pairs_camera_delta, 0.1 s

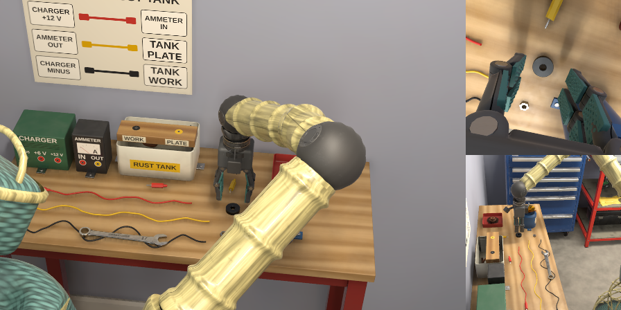R 2 86 1895, -4 77 64, 99 9 -5, 56. Camera 2111, 3 -78 -63

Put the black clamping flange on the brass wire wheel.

position x=+0 y=+4 z=+3
